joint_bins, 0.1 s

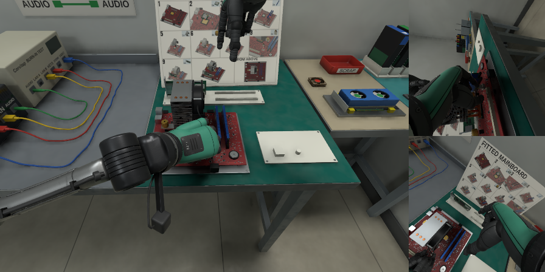R joints 115 27 -83 72 87 -79 40, 641 -61 214, -20 14 -97, 97 17 -18, 67, tips 15 -8 124, 15 103 125, 6 44 74, -10 41 66, -21 39 60. L joints 58 44 -63 130 24 -54 -8, 500 -3 46, 69 1 -72, -18 97 -16, 11, tips 15 -30 125, 15 -67 126, 7 -44 75, -10 -40 66, -21 -39 60. Torso joints 160. Base. Camera 190 -2 401, 70 -2 -72, -2 -100 1

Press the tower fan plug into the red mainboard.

128 128 128 128 128 128 128 178 128 128 128 128 128 128 128 128 128 128 128 128 128 128 128 130 127 127 127 129 126 125 23 128 128 128 128 129 128 128 128 128 128 128 128 128 128 128 128 128 128 128
